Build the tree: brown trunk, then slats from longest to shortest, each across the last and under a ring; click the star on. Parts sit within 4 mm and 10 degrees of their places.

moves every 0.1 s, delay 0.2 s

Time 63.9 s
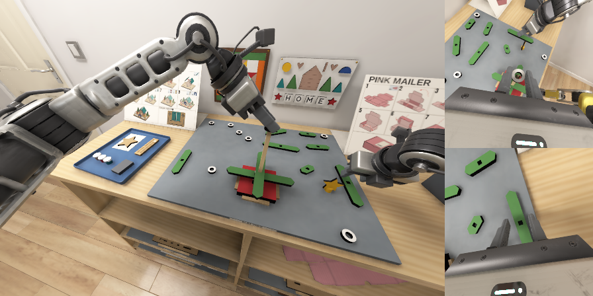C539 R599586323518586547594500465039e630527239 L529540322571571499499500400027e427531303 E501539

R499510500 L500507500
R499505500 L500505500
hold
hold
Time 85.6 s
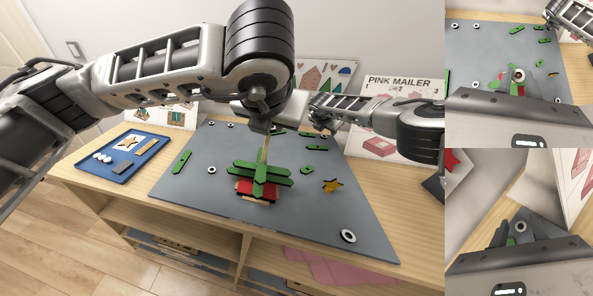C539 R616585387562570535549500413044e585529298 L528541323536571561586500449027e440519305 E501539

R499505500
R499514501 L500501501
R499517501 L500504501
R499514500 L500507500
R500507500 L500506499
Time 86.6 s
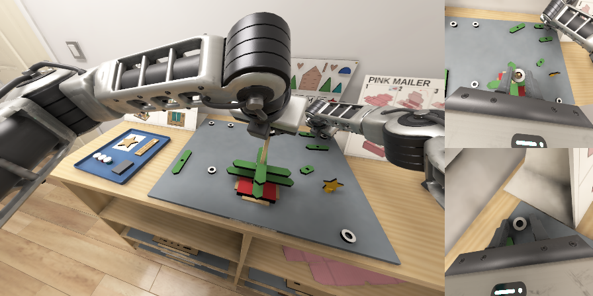C539 R616592387562570535549500413044e583533299 L528543323536571561586500449027e440520305 E501539

R500500500500500500461 L500522501
R500500500 L500533500
L500538500
L500536500
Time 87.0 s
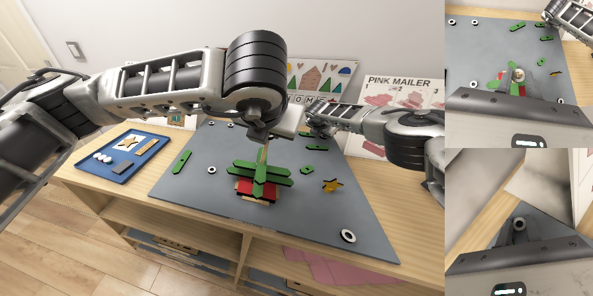C539 R616592387562570535549500413027e583533299 L528548324536571561586500449027e439523305 E501539

L500530499
L500523500
L500517500
L500510500
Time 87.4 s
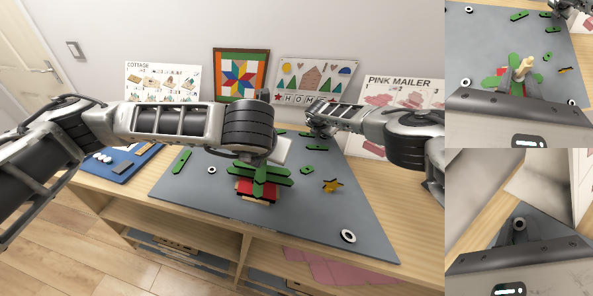C539 R616592387562570535549500413027e583533299 L528563323536571561586500449027e438531305 E501539

hold
hold
L500500500500500500515
hold
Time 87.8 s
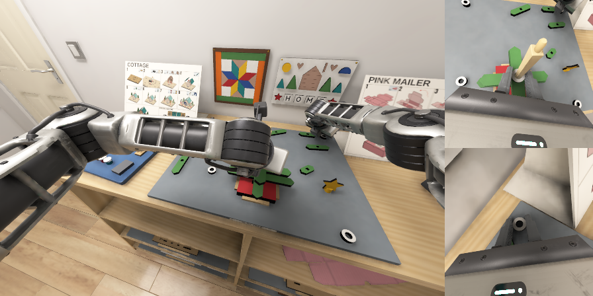C539 R616592387562570535549500413027e583533299 L528568323536571561586500449027e438534305 E501539

hold
hold
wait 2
L498498498
L493492490
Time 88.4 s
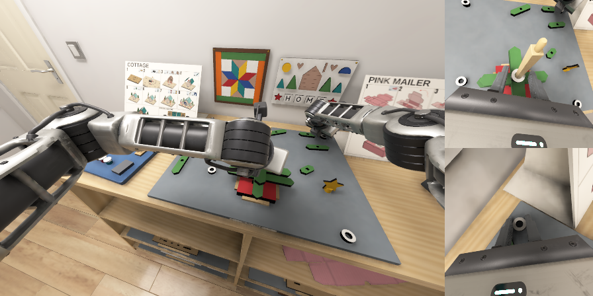C539 R616592387562570535549500413027e583533299 L528568323536571561586500449042e438534305 E501539

L484488485499499501500
L469493492498497502500e477492497
L457501503496495502500e463497493
L452508514495495502500e456502489
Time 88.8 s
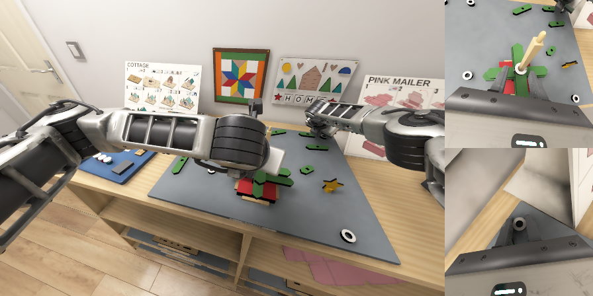C539 R616592387562570535549500413027e583533299 L523564319535572560587500450042e436533305 E501539

L453513520495495503500
L455515522495494503500
L456515523495494502500
L457518524495494502500
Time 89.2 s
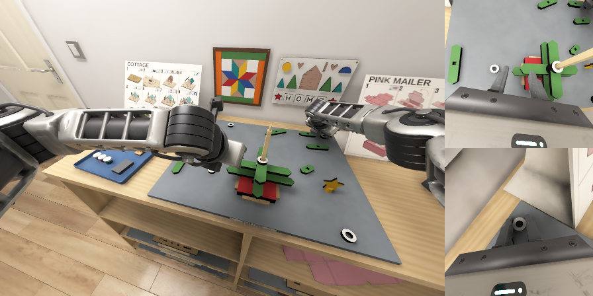C539 R616591387562570535549500413027e583533299 L503568326528577558590500457042e418533301 E501539

L457519525495494502500
L459520526495494502500
L460520526495494502500e479502485
L461520525495495502500e484502487
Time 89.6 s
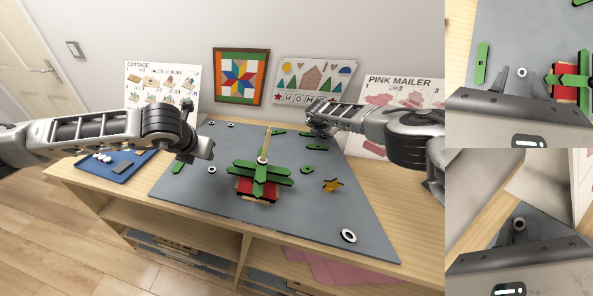C539 R616591387562570535549500413027e583533299 L484576336520582554594500465042e403536293 E501539

L464518523496495502500e487502489
L471515517497496501500
L480510511498497501500
L490504505
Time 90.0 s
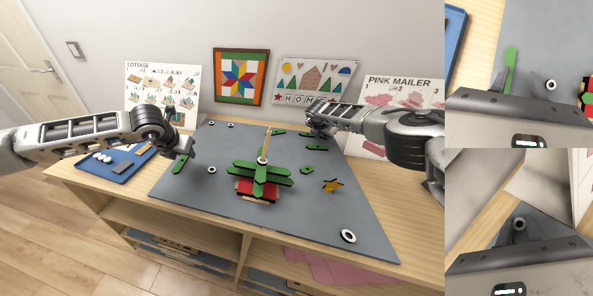C539 R616592387562570535549500413027e583533299 L467584347514586549596500473042e396537287 E501539

hold
hold
hold
hold
hold
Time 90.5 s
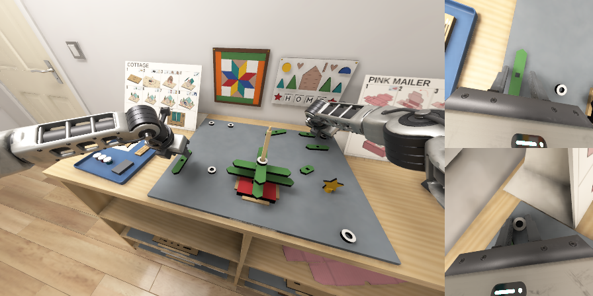C539 R616592387562570535549500413027e583533299 L464586349513587548597500474042e394538285 E501539

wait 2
L501508501
L501516501
L500517500
L499511500
L500505500
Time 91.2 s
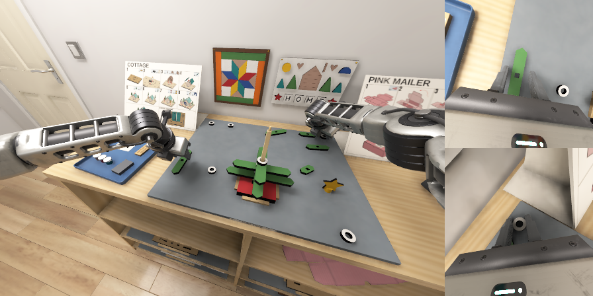C539 R616592387562570535549500413027e583533299 L464589349513587548597500474042e395539286 E501539

hold
hold
hold
hold
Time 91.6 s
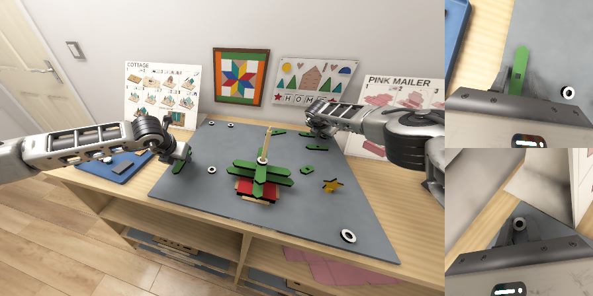C539 R616592387562570535549500413027e583533299 L464592349513587548597500474042e395541285 E501539

L499500500
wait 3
L500500500500500500460
L500500500500500500460
L500500500500500500475
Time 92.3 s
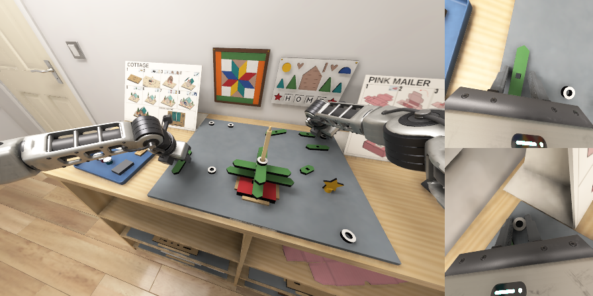C539 R616592387562570535549500413027e583533299 L464592349513587548597500474042e395541285 E501539

hold
L501496499500503500500
L504488498500507500500
L510480497500512500500
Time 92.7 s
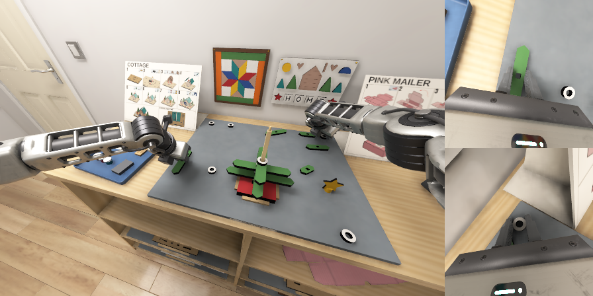C539 R616592387562570535549500413027e583533299 L464592349513587548597500474025e395541285 E501539

L518476495500516500500
L524474492500519500500
L528474491500519500500
L530473491500519500500
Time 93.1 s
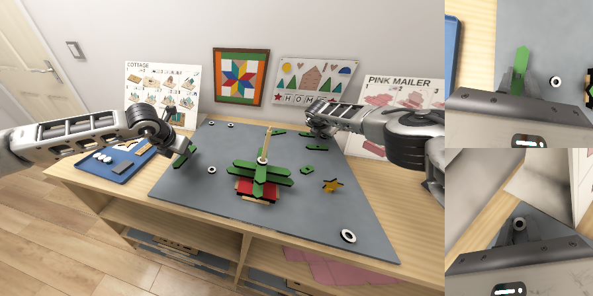C539 R616592387562570535549500413027e583533299 L469584347522587545589500455025e395538286 E501539

L532473490499519500500
L532473490500519500500e514485512
L531473491500519500500e515485512
L531471491500519500500
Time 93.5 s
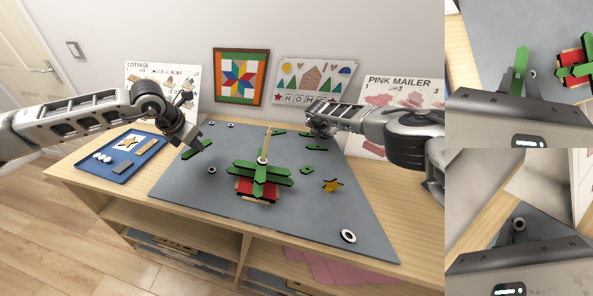C539 R616592387562570535549500413027e583533299 L483572343534587536573500431025e399533290 E501539

L531470491500519499500
L530469492500519499500
L528469492500519500500
L528469492500519500500
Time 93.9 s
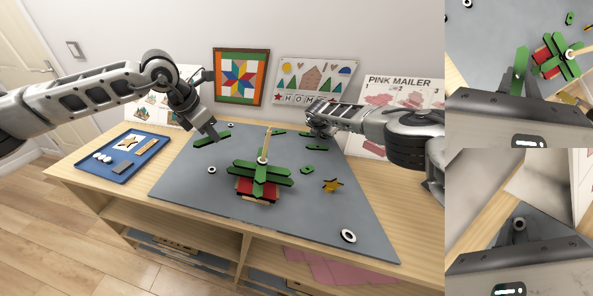C539 R616592387562570535549500413027e583533299 L496559339543587525550500413025e407527295 E501539

L528469492500519500500
L527471491500518500500
L527474489500518500500
L527478487500519500500
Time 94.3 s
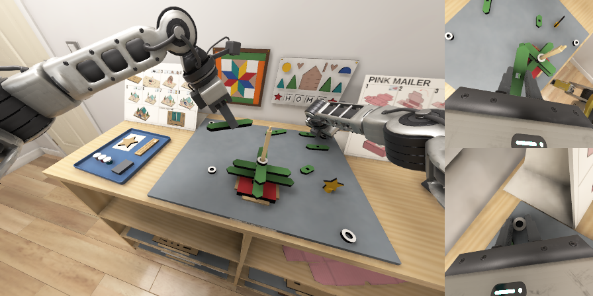C539 R616592387562570535549500413027e583533299 L509545335548587511523500403025e418522300 E501539

L527482485500519500500
L526487483500518499500
L525493481500517499500
L521500483500515500500
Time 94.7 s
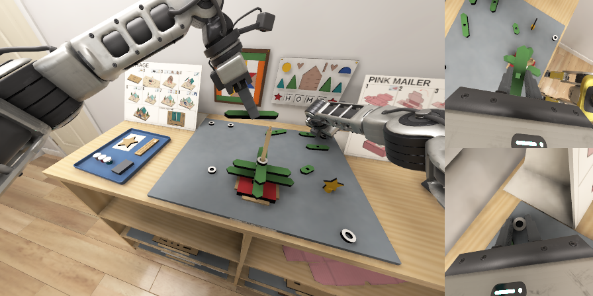C539 R616592387562570535549500413027e583533299 L520536329550587497494500400025e431517303 E501539

L515506486500511500500
L509511491500507500500
L504515496
L501513499
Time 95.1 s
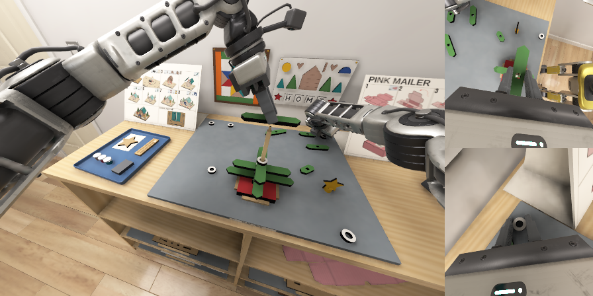C539 R616592387562570535549500413027e583533299 L529537322548587487474500403025e440517304 E501539

hold
hold
hold
L500501501
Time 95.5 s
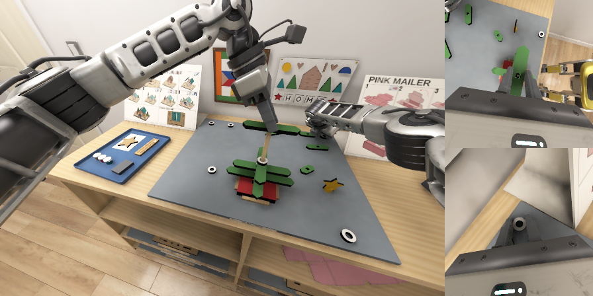C539 R616592387562570535549500413027e583533299 L529541322548587486473500404025e440520305 E501539

L500502501
L500505500
L500507500
L500505500
hold
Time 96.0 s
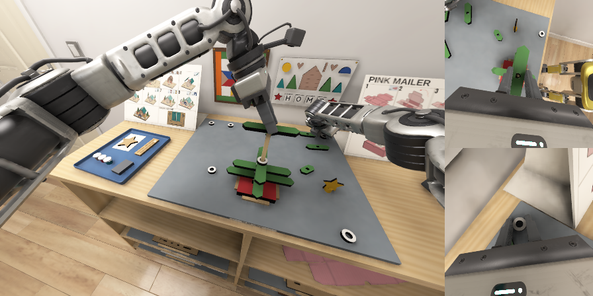C539 R616592387562570535549500413027e583533299 L529542322548587486473500404025e440520305 E501539

L500500500
hold
L500503500
L500518500
L500535500
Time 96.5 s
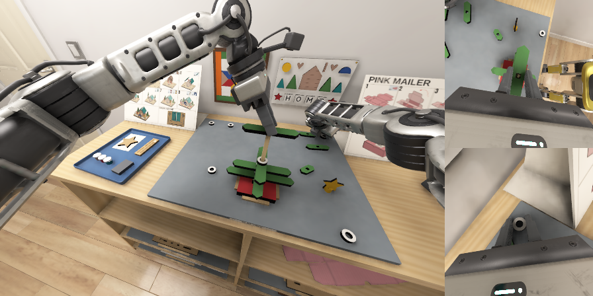C539 R616592387562570535549500413027e583533299 L529543322548587486473500404025e440521305 E501539

L500542500
L500539500
L500530500
L500521500
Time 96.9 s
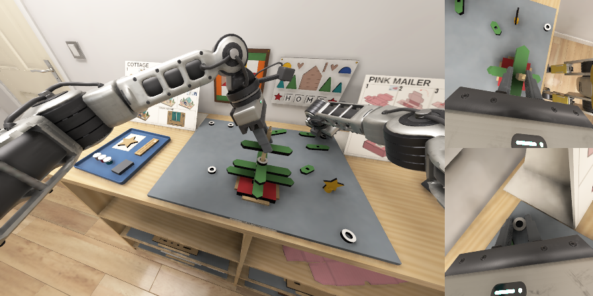C539 R616592387562570535549500413027e583533299 L529558322548587486473499404025e438528305 E501539

L500510500
hold
L500500500
hold
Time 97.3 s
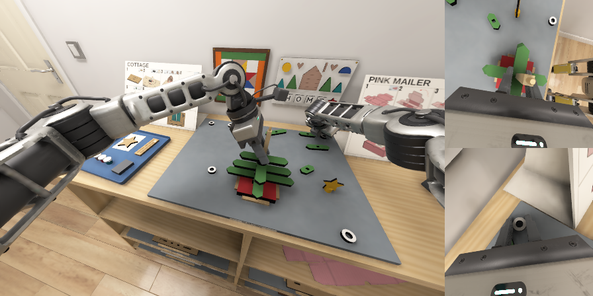C539 R616592387562570535549500413027e583533299 L529565322548587486473500404025e437533305 E501539

R499498500 L500500500500500500519
R493490496500498500500
R486482489499496500500
R476478481499495500500
R467476476500495500500e526473483 L498498500
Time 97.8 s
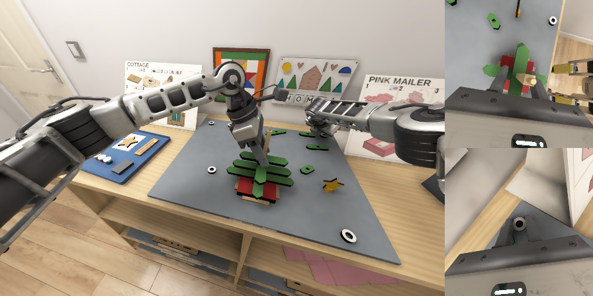C539 R614589386561570536551500414027e585530298 L529566322548587486473500404044e437533305 E501539

R463476474500494500500 L491492503
R462476474500494501500 L481486505500499499500
R462477473499494501500 L468488508500496497500
R461476473499494500500 L459494512499494496500
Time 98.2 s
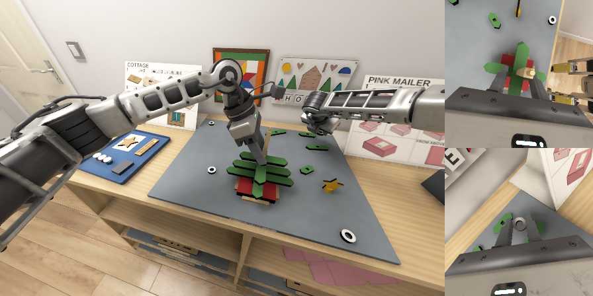C539 R600579376558570542559500419027e596519291 L527563322548587486473500404044e435533305 E501539

R461475474500494500500 L456503517499494495500
R463475475500494500500 L458509520499493495500
R463474475499494500500e497481495 L462516520499493496500
R463473475499494500500e494480496 L468518519499494496500
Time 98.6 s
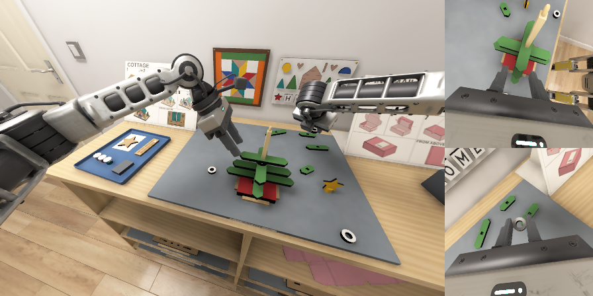C539 R583568364553570547566501425027e600511286 L509562328555583490482500402044e420535301 E501539

R463473476499493500500e493482497 L475516516499495497500
R463474476499493500500e492483498 L482511511500496498500
R462473475500494500500 L491506506
R462473475500494500500e487478497 L497502502
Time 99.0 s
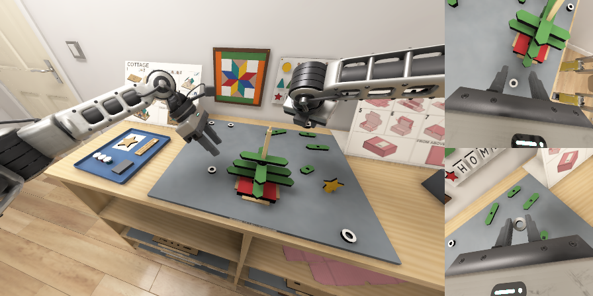C539 R567556353548571552573500432027e599503284 L496569336560580494491500400044e409540296 E501539

R463475474499493500500e485477496
R463476473499493500500e485480497
R463478473500494500500e483482499
R463480472500494500500
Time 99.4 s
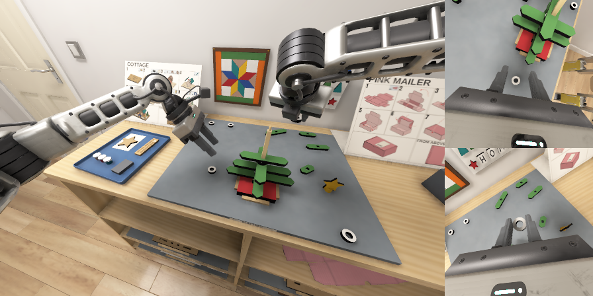C539 R551544342543571556580500440027e593493283 L495570337560580495492500400044e407541294 E501539

R464484471500495500500
R467489472499496500500
R474497478499497500500
R482504484500497500500
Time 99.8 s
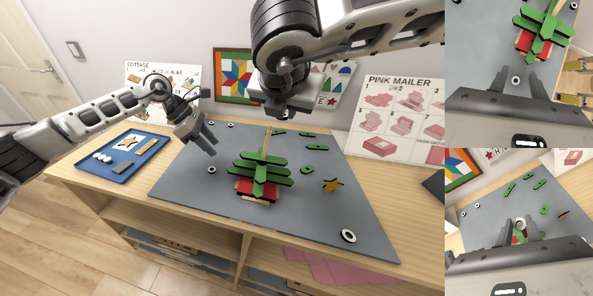C539 R535536329538570560584500446027e585486283 L495570337560580495491500400044e407541294 E501539

R491510492
R498514498
R500510500
hold
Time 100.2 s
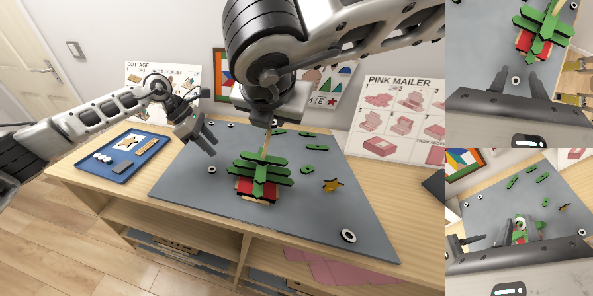C539 R528538323536570561586500449027e579484284 L495570337560580495491500400044e407541295 E501539

R500500500
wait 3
R500501501
R500502501
R500504501
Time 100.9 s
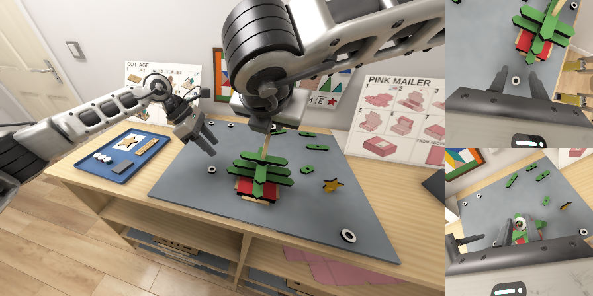C539 R528540323536570561586500449027e579485285 L495570337560580495491500400044e407541294 E501539

R500506500
R500505499
R500503500
hold
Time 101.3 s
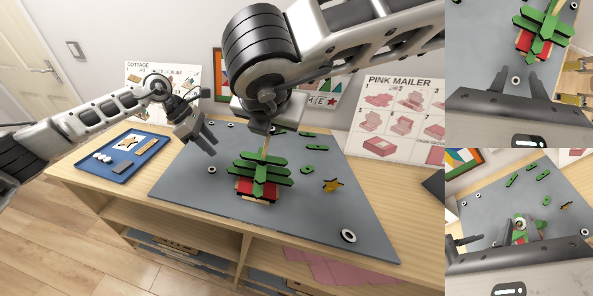C539 R528542324536570561586500449027e578486286 L495570337560580495492500400044e407541294 E501539

hold
R500517500
R500534500e494511510
R500539500e493513512
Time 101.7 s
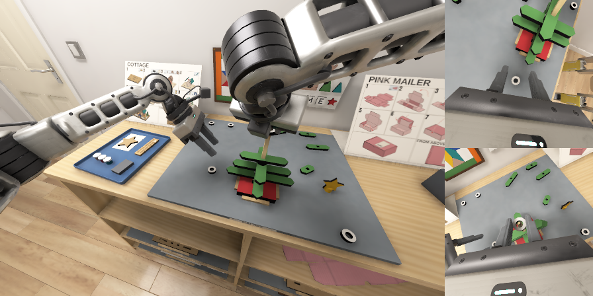C539 R528542324536570561586500449027e578486286 L495570337560580495492500400044e407541294 E501539

R500534500e493513511
R500527500
R500519500
R500510500
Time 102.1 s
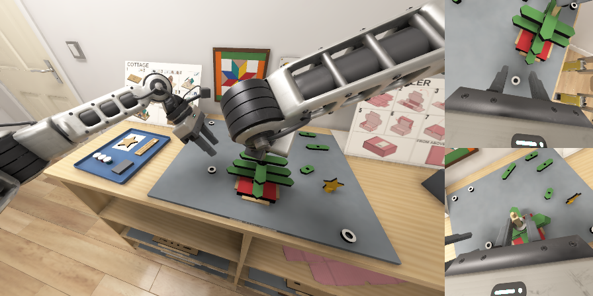C539 R528557324536570561586500449027e575492291 L495570337560580495492500400044e407541294 E501539

hold
hold
R500500500500500501517
hold
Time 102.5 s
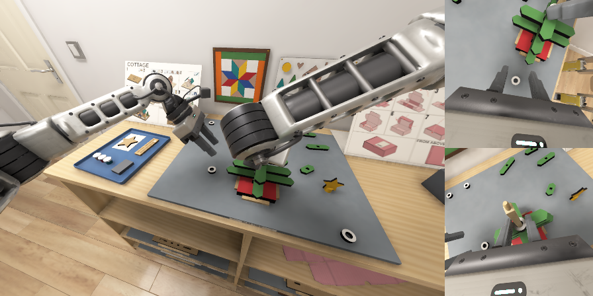C539 R528562324536570561586500449027e574494292 L495570337560580495492500400044e407541294 E501539

hold
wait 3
R500498500
R499487499498500500500
R500474500497501501500
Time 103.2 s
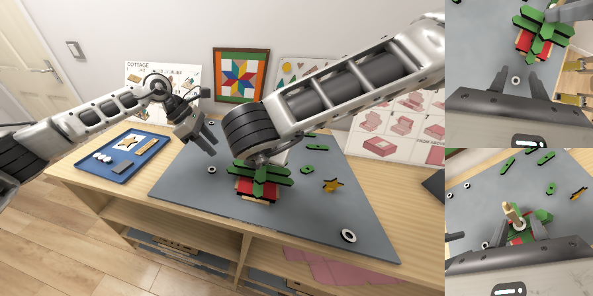C539 R528562324536571561586500449044e575494292 L495570337560580495492500400044e407541294 E501539

R507466509496504503500
R515466520494507504500
R523477530494509504500
R530490535495511504500
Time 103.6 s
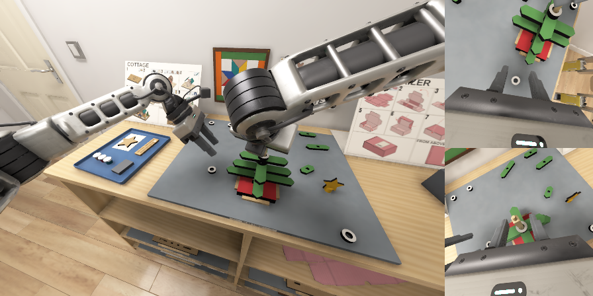C539 R529553325536574557585500447044e579491289 L495570337560580495491500400044e407541295 E501539

R537503532496513503500
R542511525496514503500e517511498
R544517517497513503500e520511495
R545521511498513503500
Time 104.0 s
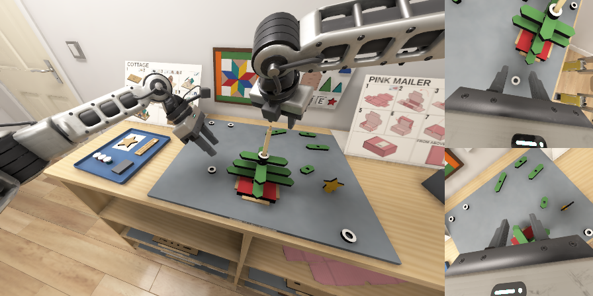C539 R542547339539580545575500434044e587494287 L495570337560580495492500400044e407541294 E501539

R545523509498513503500
R545523510498513503500
R544522512498513503500
R543522514498513503500
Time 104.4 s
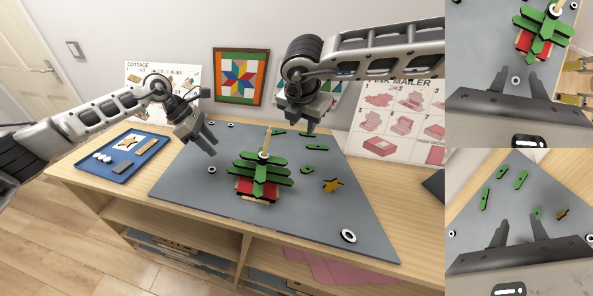C539 R562556345543584532560500420044e596500285 L495570337560580495492500400044e407541294 E501539

R543522515498513503500
R542521516499512504500
R541519516499512504500e504511501
R538518515499511504500
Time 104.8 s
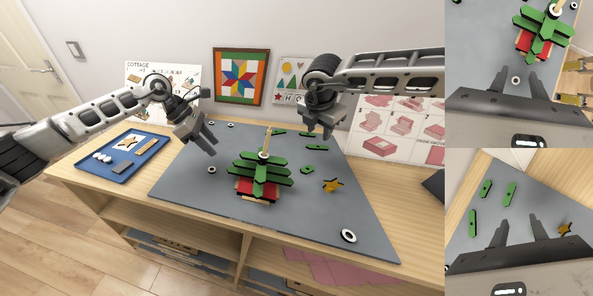C539 R581566351544587521543499410044e602507284 L495570337560580495492500400044e407541294 E501539

R530515511499509503500
R522511507499507502500
R511505504
hold
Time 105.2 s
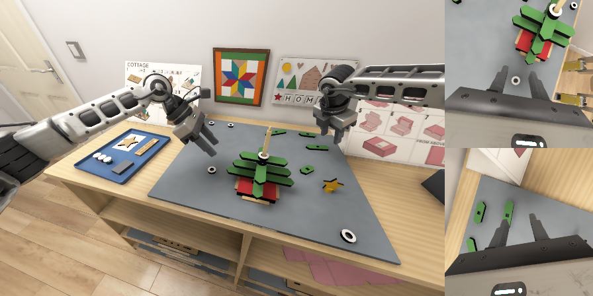C539 R597574357542590511527500404044e603513285 L495570337560580495492500400044e407541294 E501539

R499499500501500500500
hold
hold
B500500501
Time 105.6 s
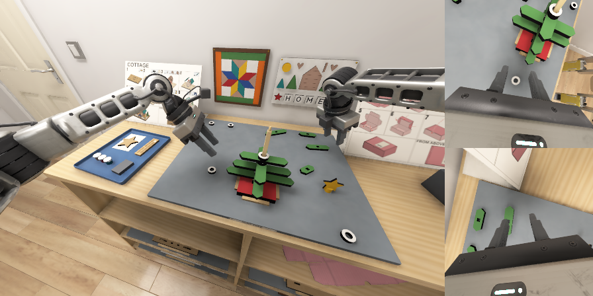C539 R600575358541591510525500403044e603514285 L495570337560580495492500400044e407541294 E501539

B500500509
B500500523
R499500501 L499500500 B500500539
R498500501 L498500500 B500500553
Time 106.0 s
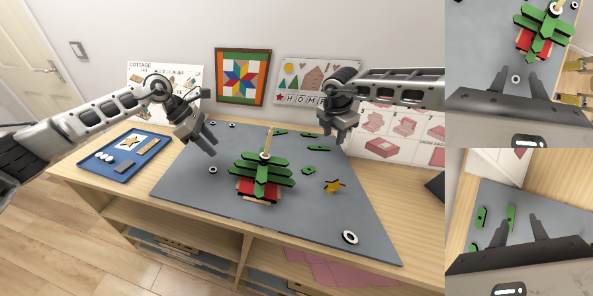C539 R600575358541591511524500403044e603514284 L495570337560580495491500400044e408541295 E501539

B500500563
L499500500 B500500568
R499499500 B500500568
B500500564
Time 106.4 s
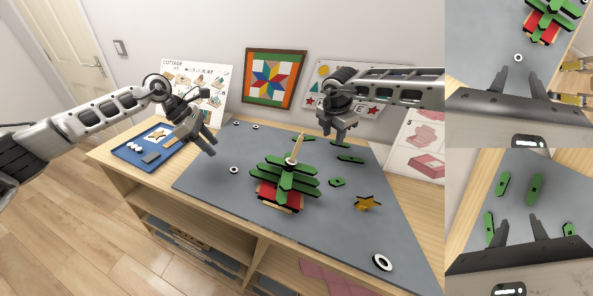C539 R600575358541591510524500403044e604514283 L494570337560580495492500400044e409541297 E501539

R500500500 B500500556
B500500544
B500500528
R502500500 L501500500 B500500512
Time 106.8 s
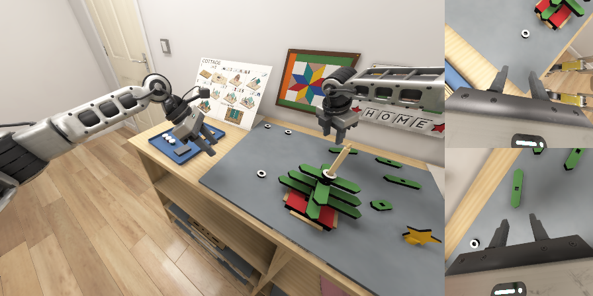C539 R600575358541591510524500403044e604514284 L494570337560580495492500400044e408541296 E501539

R503500499 L502500500
hold
hold
R499500500
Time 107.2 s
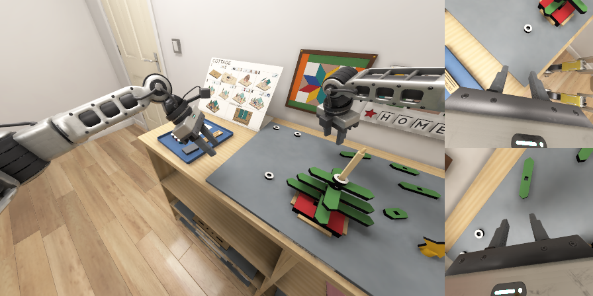C539 R600575358541591510524500403044e602514285 L495570337560580495491500400044e407541294 E501539

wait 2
E499500
E484500
E455500
E423500
E402500
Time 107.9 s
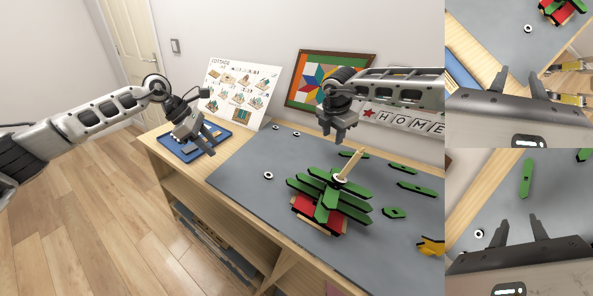C539 R598575359541591511526500403044e602514287 L493570337560580496493500400044e406541293 E500539

E400500
E419500
E450500
hold
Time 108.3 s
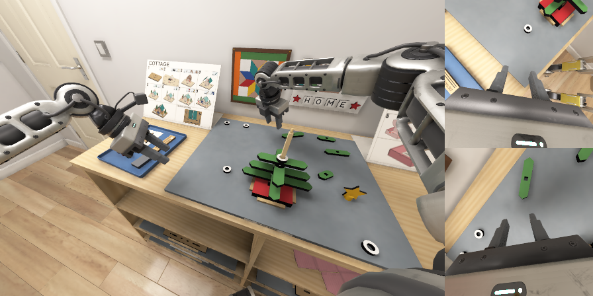C539 R545575385534591525559500419044e574514319 L455570327558580518529500404044e389541255 E479539

hold
hold
hold
hold
